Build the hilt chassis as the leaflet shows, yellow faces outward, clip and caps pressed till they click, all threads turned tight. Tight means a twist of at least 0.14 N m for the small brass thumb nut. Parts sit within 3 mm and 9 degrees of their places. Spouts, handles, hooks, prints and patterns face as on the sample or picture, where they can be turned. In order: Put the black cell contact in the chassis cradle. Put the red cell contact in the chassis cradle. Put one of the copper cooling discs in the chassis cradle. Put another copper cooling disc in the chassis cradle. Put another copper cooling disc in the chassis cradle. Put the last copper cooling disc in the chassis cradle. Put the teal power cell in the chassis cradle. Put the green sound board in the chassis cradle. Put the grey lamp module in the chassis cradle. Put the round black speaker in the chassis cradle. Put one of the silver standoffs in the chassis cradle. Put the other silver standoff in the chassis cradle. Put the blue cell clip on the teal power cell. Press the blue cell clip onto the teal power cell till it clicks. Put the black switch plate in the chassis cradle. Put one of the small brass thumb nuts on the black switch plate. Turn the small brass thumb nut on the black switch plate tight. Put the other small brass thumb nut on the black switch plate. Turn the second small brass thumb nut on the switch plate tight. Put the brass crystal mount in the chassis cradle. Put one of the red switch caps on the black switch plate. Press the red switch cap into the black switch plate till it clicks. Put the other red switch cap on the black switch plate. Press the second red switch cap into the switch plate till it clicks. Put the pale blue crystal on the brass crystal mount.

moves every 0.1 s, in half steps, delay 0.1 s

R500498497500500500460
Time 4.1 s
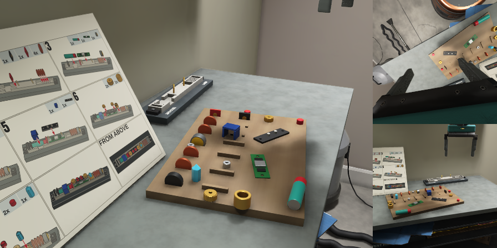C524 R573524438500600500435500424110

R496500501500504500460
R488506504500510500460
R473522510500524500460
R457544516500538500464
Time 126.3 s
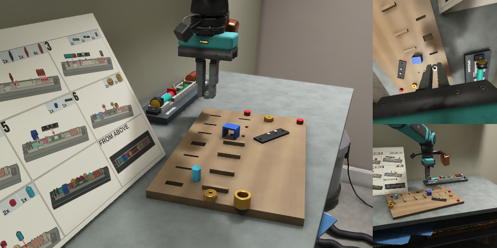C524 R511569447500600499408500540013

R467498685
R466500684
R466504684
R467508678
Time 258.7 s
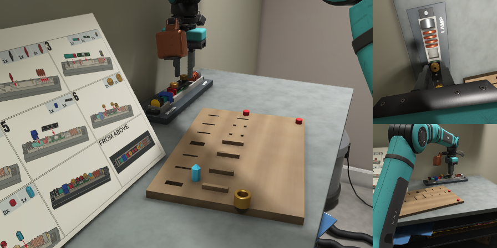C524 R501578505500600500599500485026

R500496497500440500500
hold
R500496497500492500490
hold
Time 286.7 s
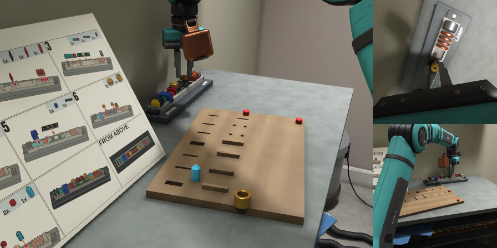C524 R501578505500600500599500510020

R500498497500634500500
R500498497500640500500
R500498497500634500500
R499498498500600500500
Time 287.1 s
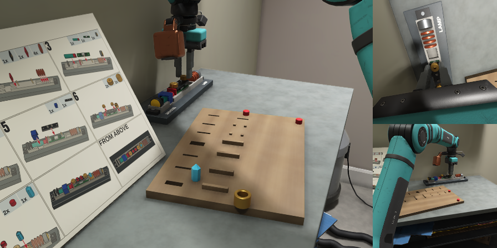C524 R501578505500600500584500445020

R499498498501560502500
hold
hold
hold
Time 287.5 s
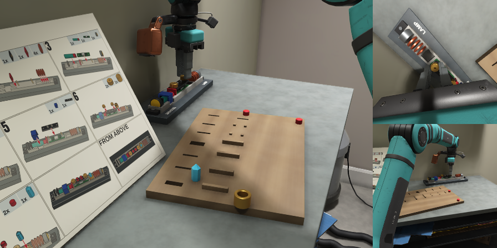C524 R501578505500600500560500420020

hold
R499496498501500502510
R499496498501498502506
hold
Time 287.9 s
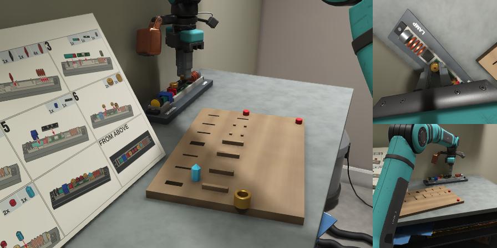C524 R501578505500600500559500419030

hold
R500496497500500500500
hold
R500498497500494500500
R500496497500458500500
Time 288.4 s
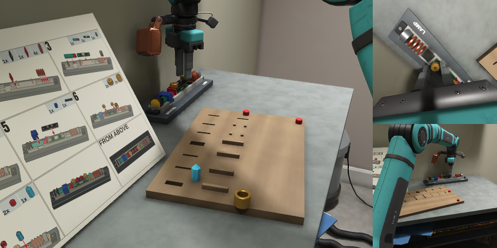C524 R501578505500600500560500420026

R500496497500416500500
R500496497500382500500
R500496497500366500500
R500498497502360499500
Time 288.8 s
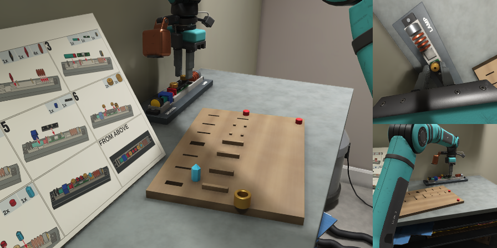C524 R501578505500600500587500450026

R500496497502366499500
R500496497502400499500
hold
R500498497500474500500
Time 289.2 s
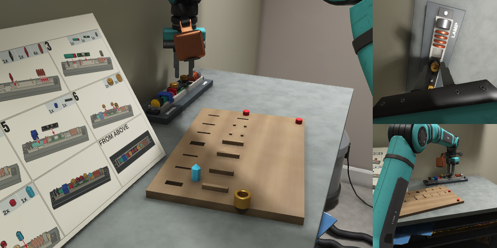C524 R501578505500600500599500513026

R500498497500492500490
hold
hold
hold
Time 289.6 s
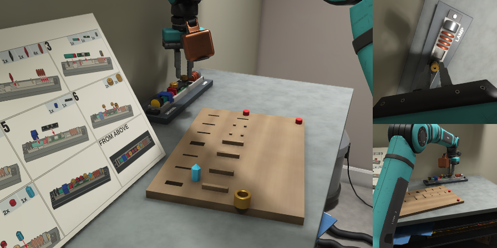C524 R501578505500600500598500520020

R502496499500508500500
R502496499500542500500
R502496499500582500500
R499496498500616500500
R499496498500634500500
